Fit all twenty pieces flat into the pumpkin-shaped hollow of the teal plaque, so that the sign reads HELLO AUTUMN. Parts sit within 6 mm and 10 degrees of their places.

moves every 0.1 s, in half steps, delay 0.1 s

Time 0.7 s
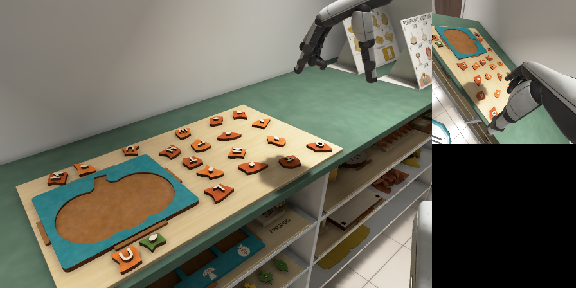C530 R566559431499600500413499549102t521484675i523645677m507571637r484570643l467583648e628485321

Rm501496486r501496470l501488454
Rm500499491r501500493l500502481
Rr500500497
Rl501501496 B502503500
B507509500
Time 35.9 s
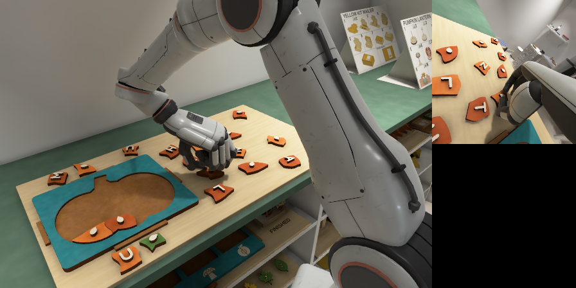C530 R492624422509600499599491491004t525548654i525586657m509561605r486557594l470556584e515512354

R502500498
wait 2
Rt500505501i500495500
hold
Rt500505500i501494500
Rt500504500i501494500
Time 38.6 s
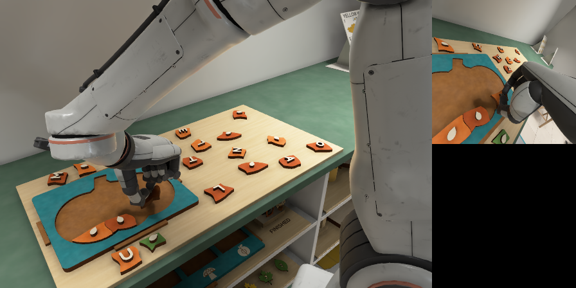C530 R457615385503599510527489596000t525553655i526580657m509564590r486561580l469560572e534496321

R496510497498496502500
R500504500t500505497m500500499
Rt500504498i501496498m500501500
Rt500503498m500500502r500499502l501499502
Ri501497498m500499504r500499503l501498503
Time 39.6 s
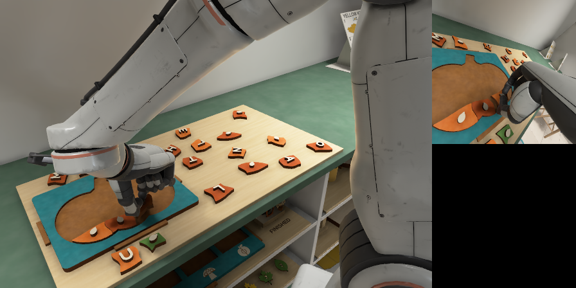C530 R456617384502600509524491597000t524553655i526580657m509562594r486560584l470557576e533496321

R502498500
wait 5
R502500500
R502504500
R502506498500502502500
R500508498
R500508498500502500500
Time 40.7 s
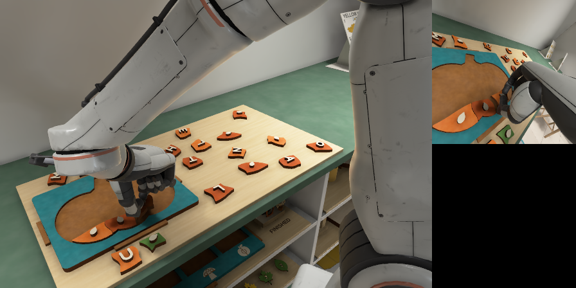C530 R456618384501600509525491596000t524553655i526580657m509562594r486560584l470557576e533496321

R500508500
R500508500
R502510500
R502508498
R501506496
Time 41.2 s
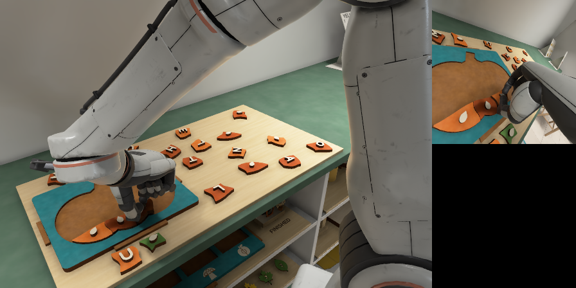C530 R456621384502600509525491596000t524553655i526580657m509562594r486560584l470557576e531497322

R501504496
hold
R502502500
hold
hold
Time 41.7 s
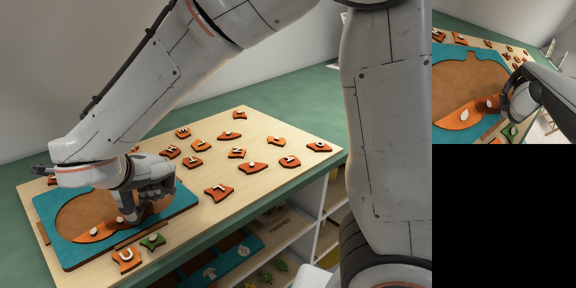C530 R456622383502600509525491596000t524553654i526580657m509562594r486560584l470557576e530497322

hold
Rt501502499i500498499
R502498500t500500501i500499500
Rt500499500i500501500
Rt500498500i500502500
Rt500497500i500503500
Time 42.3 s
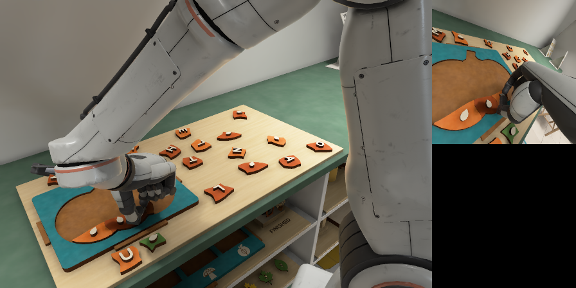C530 R456622383502600509525491596000t524551655i526581657m509563594r486560584l470557576e530497322

R500498500t500498500i499503500m500499504r500498504l500498503
Rm500499508r500497505l500498506
Rm500500504r500497505
Rm500500503r500499504l500501504
Rm500500503r500500503l501500503
Rr500500503
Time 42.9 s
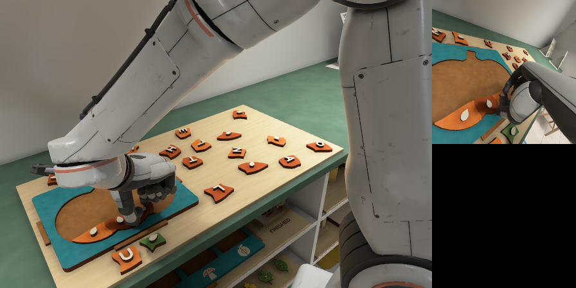C530 R456622383502600509525491596002t524549655i525584657m509561601r486556591l469556583e530497322

Rm500500503r500501502
Rm499501503r500501502
R502494500t500495500i499505499
R502486498t500494500
R505474503
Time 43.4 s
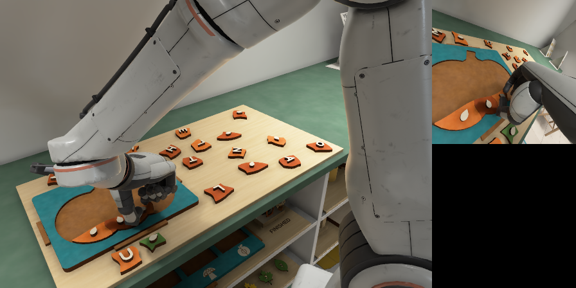C530 R456621383502600509525491596008t524545655i525588656m509562605r486557594l470555584e531497321

R508466512500502500500
R520464533500508502500
R537472561500516500500
R550482584500520500500
R559492600500524500500
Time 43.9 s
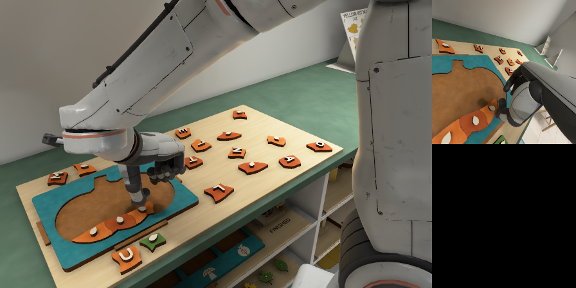C530 R463613396502600508535491593010t524544655i525589656m509562606r486557594l470555584e535496322

R566496607500528500500
R565500609500528500500
R563500609500528500500
R565500611502528498500
R565498611502528498500
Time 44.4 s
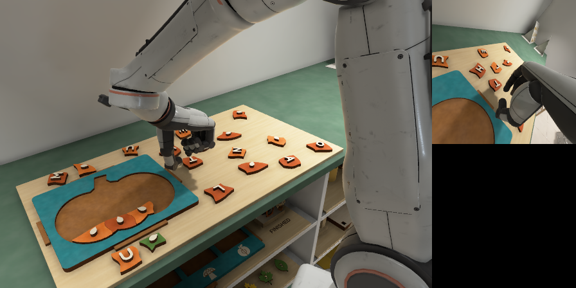C530 R480613425503600505557494582011t524544655i525589656m509562606r486557594l470555584e531498333

R565498611502528498500
R565500611502528500500
R563500611502528500500
R563504611502528498500
R561512609502526498500
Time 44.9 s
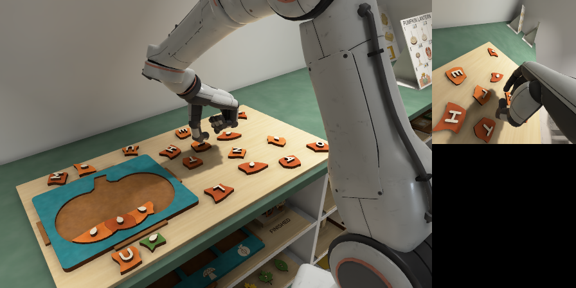C530 R495613452503600503575495566011t524544655i525589656m509562606r486557594l470555584e527504347

R554522597502524498500i501500500
R540530574502518500500
R525532546502512500500
R512524521i499500500
R503514505
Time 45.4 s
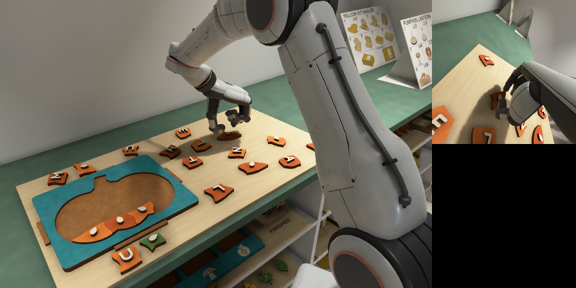C530 R506620473504600502585496552011t524543655i525589656m508562606r486557594l470555584e524516366

R500506498
hold
hold
hold
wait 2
R499496496
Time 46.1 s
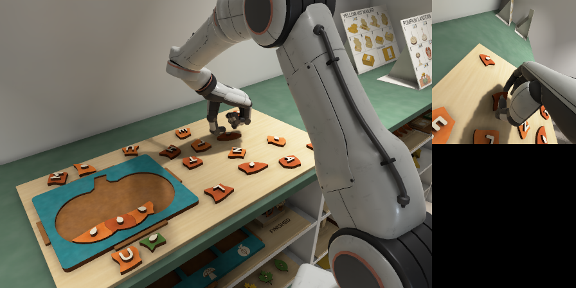C530 R506621473504600503585495553011t524543655i525589656m508562606r486557594l470555584e524516366

hold
hold
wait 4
R502504498
R502510498
R502512498
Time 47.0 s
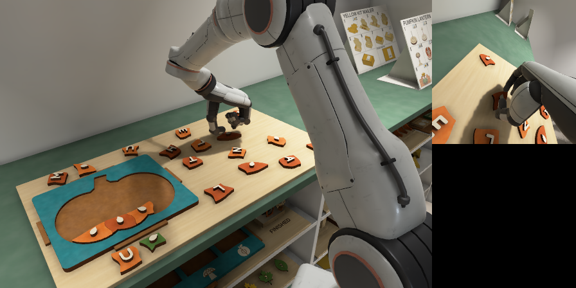C530 R506621473504600503585495553011t524543655i525589656m508562606r486557594l470555584e524516366

R502508498
hold
R500500498
hold
hold
Rt500503500i500497500
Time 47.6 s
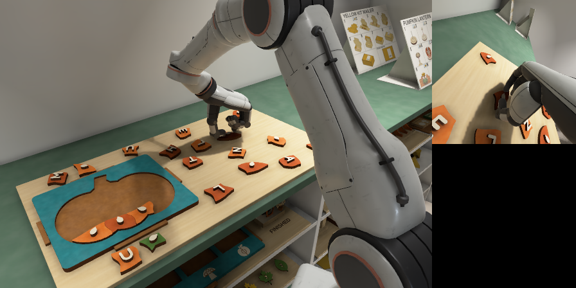C530 R506624473504600503585495553011t524543655i525589656m508562606r486557594l470555584e523516367

Rt500505500i500495500
Rt500505500
Ri500495500
Rt500502500i501495500
Rt500503500i501495500
Rt500500499i500498499
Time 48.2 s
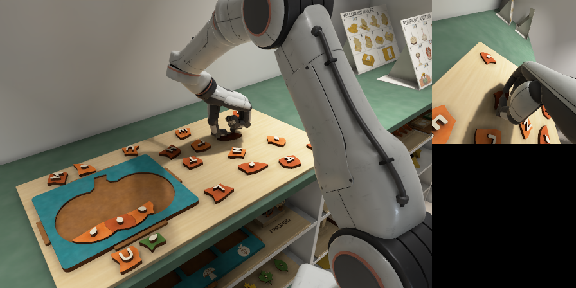C530 R506624473504600503585495553003t524549655i525584657m508562605r486557594l470555584e523516367

Rt500502497i500497497m500500497r500500497l500501498
R500498498m500500495r500500496l501500496
R500486498t501505498i501495498r500500496l501501496
R500470498i501496499m500500495r500500496l501501496
R498456489502498500500t501504500i500497500m500500496r500500496l500501497
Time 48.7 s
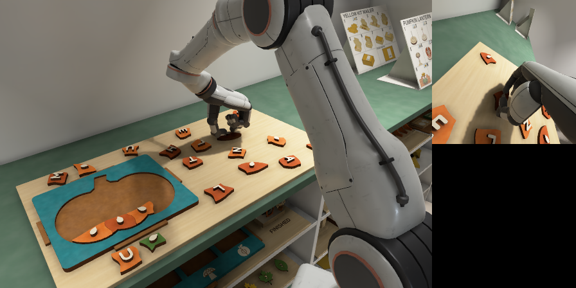C530 R506622473504600503585495553003t524548654i526583656m509562600r486557589l470556580e524516366

R490448478500494500500i500497499m500500496r500501496l500501497
R476452450500484500500m500501497r499501497
R463464423500474500500t501503498r499502498
R451480400500468498500t501504498
R445492391500464498500i501496498m500500499r500501499l500500499
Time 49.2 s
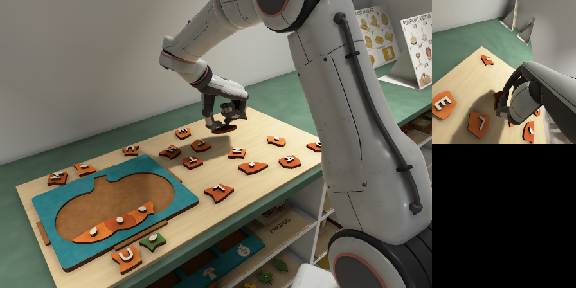C530 R500611460504600504576494565003t525548655i525583657m509563595r486559584l470558577e528505350

R444500386498462500500t500505498i501495498m500500498r500501498l500501498
R444500386498462502500i501495497m500500497r500501497l500501497
R442500386498462502500t501506497i501494497m500501496r500501497
R440500386498460502500t501507497r500501497
R440500386498460502500l500501499
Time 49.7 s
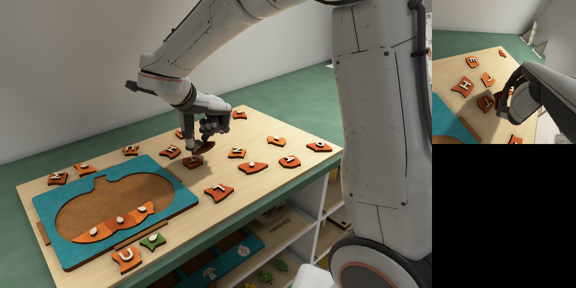C530 R485611433503600506552493585004t524548655i526583657m509563591r486560581l469559574e534498333

R442502386498462500500m500500499r499501499
R443506390496464499500
R444512395496464501500
R454520415496470501500
R468524438496480501500
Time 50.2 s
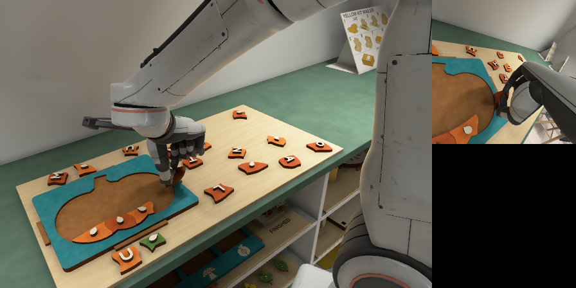C530 R469612402502600508519492598004t524548655i526583657m509564589r485561580l468560573e543495320

R482520468495488503500
R492514488
R498508500
Rt501505498i500495498r500501499
R502498500500500500500t501503499i500497499m500500501r500500501l501499501
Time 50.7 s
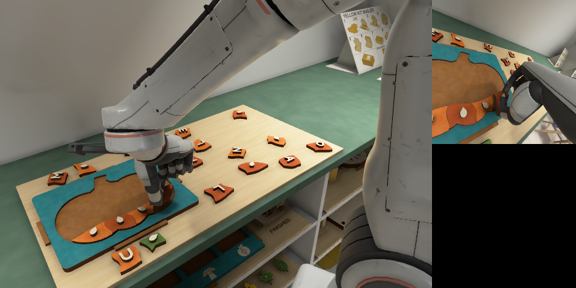C530 R465617393501600506508494599004t524548655i526583657m509564589r485561580l468560573e543495319

Rm500499503r500499502l501499502
Rm500499504r500499503l501498503
Rr500499503
hold
R502500502
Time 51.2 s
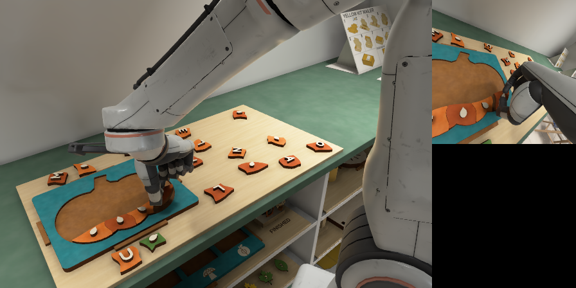C530 R465617393501600506508494599003t524548655i525583657m509563593r486560583l469558575e543495319

Rm500500502l501500501
hold
R500500500
hold
hold
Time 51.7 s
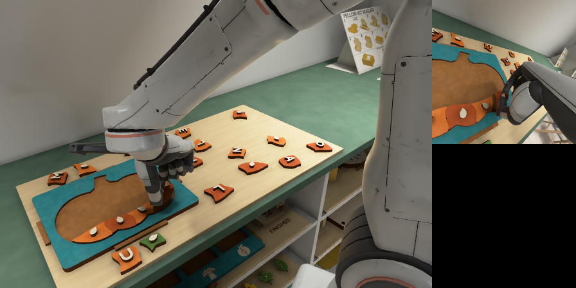C530 R465617394501600506508494599003t524548655i525583657m509563595r486559584l469558576e543495320

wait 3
R502502500
R502504500500500498500
R502508500
R500510500
R500512498
R500510498
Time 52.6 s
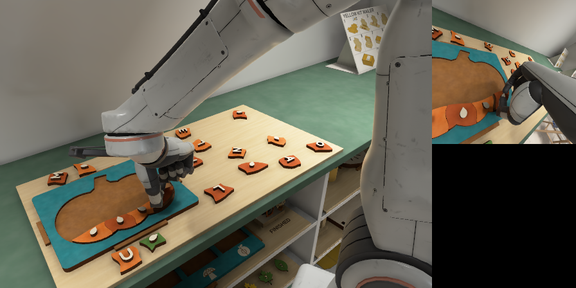C530 R465619394502600506508493599003t524548655i525583657m509563595r486559584l469558576e541495320

R502508498
R503506496500502500500
R503504496500504500500
R502502498
hold
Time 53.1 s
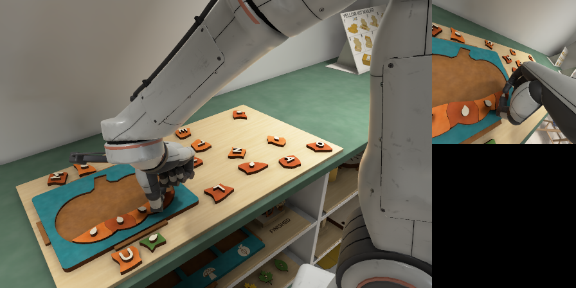C530 R465621393502600507510493599003t524548655i525583657m509563595r486559584l469558576e540495321

R502500500
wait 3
Rt500501500i500499500
Rt500499500i500501500
Rt500498500i500502500
Rt500497500i500503500
Ri499504500m500500503r500500503l500499502
Ri500502499m500498505r500497505l501498506
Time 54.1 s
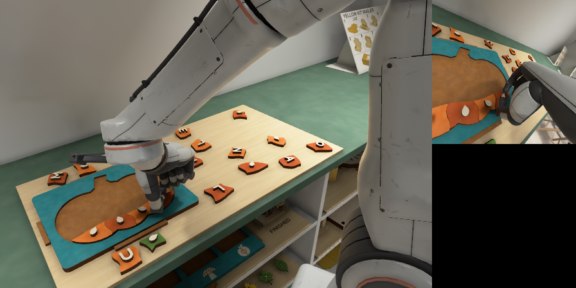C530 R465622393502600506510493599007t524546655i525586658m509563595r486559584l469557577e539495321

Rt500500499i500501499m500498506r500497505
Rm500499505r500498504
Rt500501500r500500503l500500503
Rm500501503r500500503
Rr500501502
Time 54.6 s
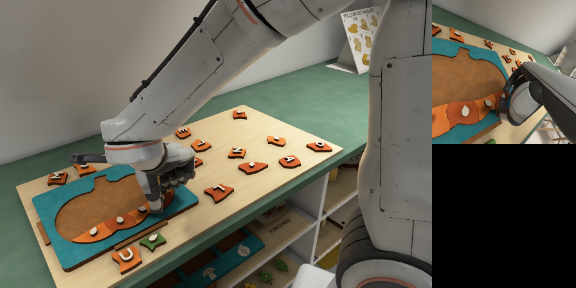C530 R465622393502600506510493599007t524546654i525588657m509561603r486556592l469555584e539495321

Rm500501502r500501502
R500496500t500497500i500502500l501500500
R500488500
R502480500m500500501
R509470504
R522464511498500498500
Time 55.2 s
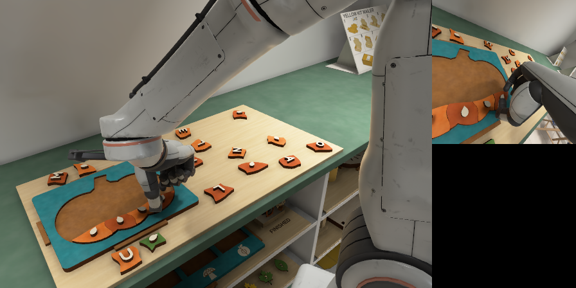C530 R465620393502600506510493599011t524544655i525590657m509562605r486557594l470555585e541495320

R550468525498502498500
R576476538499504496500
R596488548499504494500
R607496555499504494500
R615500556499506494500
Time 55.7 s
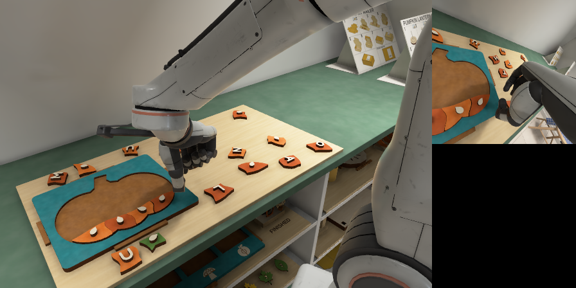C530 R483613403505600505512495599011t524543655i525590657m509562606r486557594l470555585e553494314

R617498559499506494500
R615500558495506493500
R617500559489506494500
R617500559491506494500
R615500558498506491500
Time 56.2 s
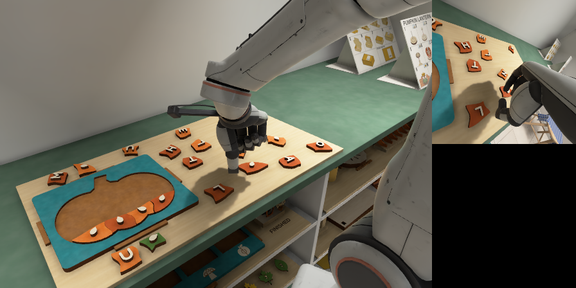C530 R515612418509600497516502599011t524543655i525590657m509562606r486557594l470555585e554494310

R611508554506506491500
R606516550510504490500
R588526540510504490500
R561530529
R534528515505502495500
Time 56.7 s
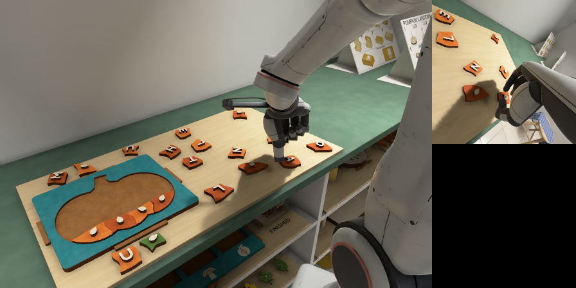C530 R541616431514599499520498598011t524543655i525590657m509562606r486557594l470555585e552494315

R513520505
R502510500
hold
R498500500
hold
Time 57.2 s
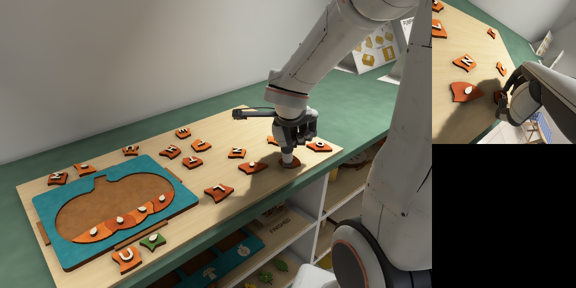C530 R545621433516599501521496598011t524543655i525590657m509562606r486557594l470555585e551494319

hold
hold
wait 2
R502504500
R504508501502500502500
R504510501
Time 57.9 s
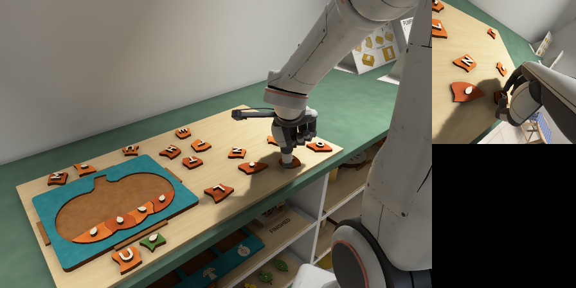C530 R545621433516599501521495598011t524543655i525590657m509562606r486557594l470555585e551494320

R500508500
hold
hold
hold
Rt500506500i500495500
hold
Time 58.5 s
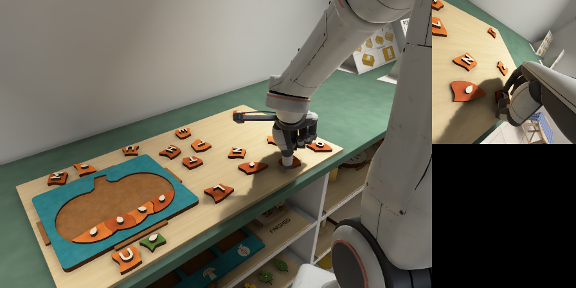C530 R546623434515599502521495598011t524544655i525590657m509562606r486557594l470555585e550494321

Ri500495500
Rt500502500i501495500
Rt500497499i500499499
Rt500500499i500497498m500500499r500500498l500500499
Rt500503498i500496497m500500495r500500496l501500496
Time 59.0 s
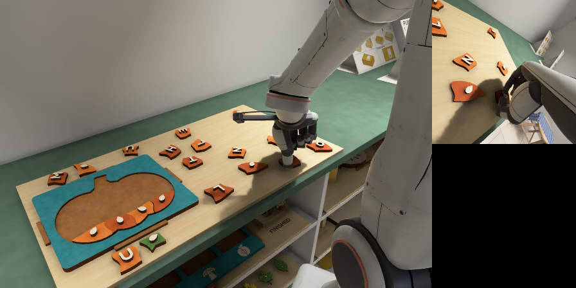C530 R546623434515599502521495598004t524548655i526585657m509562605r486557594l470555585e550494320

Rt501506498i501494498r500500496
R500494500m500500495r500500496l501501496
R500482500m500500495r500500496l501501496
R498466500498498500500t500506498i501494497r500501496
R491452496498494500500m500500496r500501496l500501497
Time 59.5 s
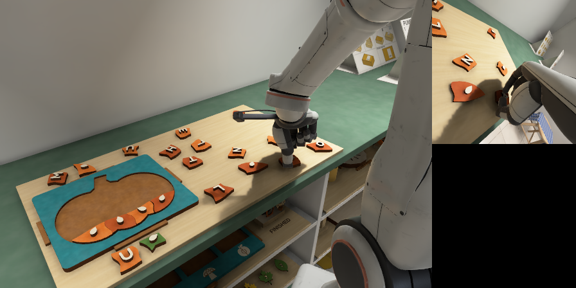C530 R546620434515599502521495598004t525547654i525584657m509562597r486557587l470557578e551494318

R478454489494488501500m500500496r500501496l500501497
R461464482485480501500
R445474479477474501500m500501496r499501496l500501497
R433488476471468502500
R420498471471462500500
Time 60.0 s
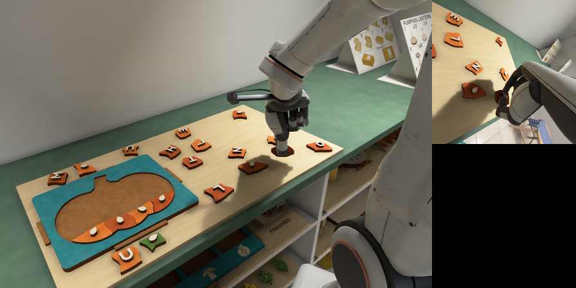C530 R536610429516598493504507600004t525548655i525584657m509562591r486558581l469558574e552494313

R398502459480452500500m500501498r500502499l500501499
R380502447490444500500
R373502441496440501500
R374500439497440504500
R374500437497440505500
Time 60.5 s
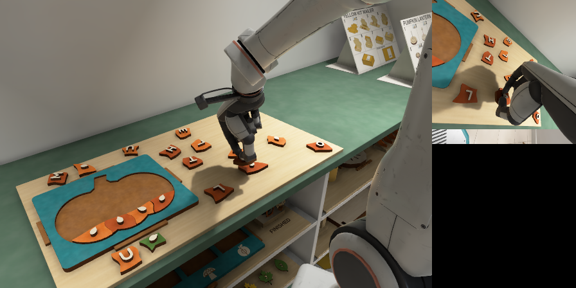C530 R506611416524597491457519588005t525548655i525584657m509564589r486560580l469559572e553494313

R374502437497442505500
R372502435497442504500
R375502433497442504500
R375502433497442505500
R377502432497444505500
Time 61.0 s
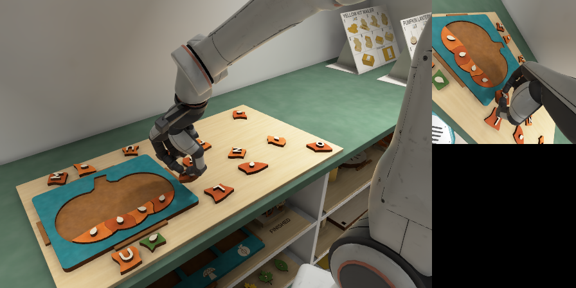C530 R472611400526596505417520552005t525548655i525584657m509564589r486560580l469559572e549494318

R380500430498446510500
R383500431499446514500
R395500434498448520500
R408502440497454526500
R419506447496460528500
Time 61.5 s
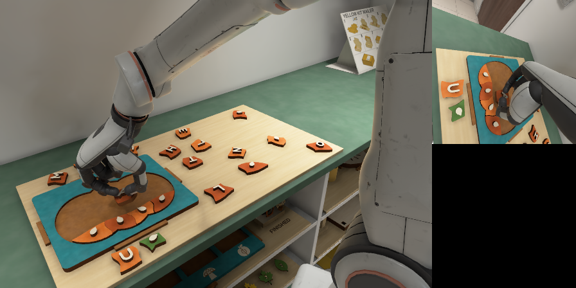C530 R443611384515598515401514509005t525548655i525584657m509564589r486560580l469559572e542495322

R430512453497464526500
R441518461496468520500
R450522467495474513500
R470522479496484507500
R487518491497494504500
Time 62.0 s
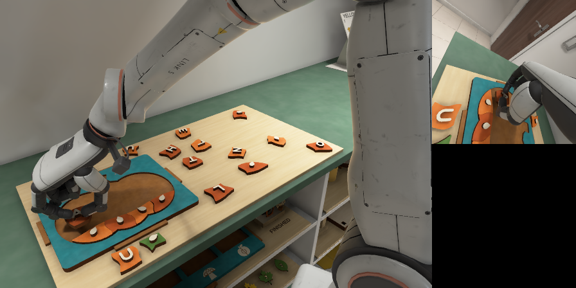C530 R424614372493599515403497477005t525548655i525584657m509564589r486560580l469559572e534497327

hold
hold
hold
R502500498
hold
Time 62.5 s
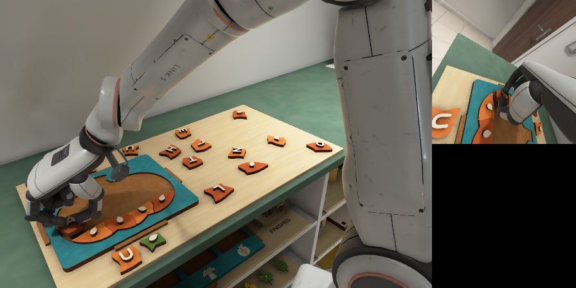C530 R422617371491599514403495474005t525548655i525584657m509564589r486560580l469559572e531498328

hold
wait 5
R502500500500498500500
R502504502500494502500
R499508504500492502500
R500510502
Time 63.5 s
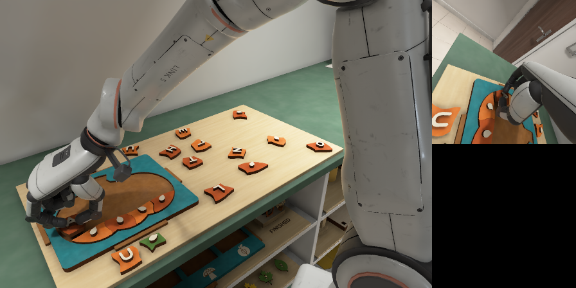C530 R421618371490599513405494471005t525548655i525584657m509564589r486560580l469559572e530498330

R502510500
R504508501
R502508498
R501506496
R501504494
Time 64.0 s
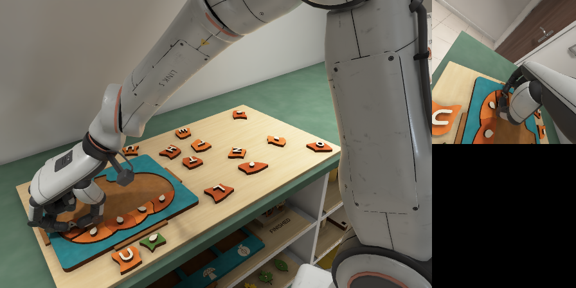C530 R421621371490599513405494471005t525548655i525584657m509564589r486560580l469559572e529498330

R503502496t498506498i501493497r499501499
hold
R502500500
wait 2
Rt500503499i501497499
R502498500t501500500i500499500
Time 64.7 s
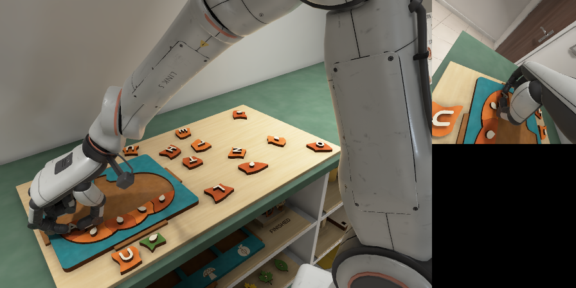C530 R421621370490599513405494471005t523547655i525584657m509564589r485561579l469560572e529498330

Rt500499500i500501500
Rt500498500i500502500
Rt500497500i500503500
Rt500499500i499504500m500498507r500498506l501497504
Ri499502500m500499508r500498505l500498504
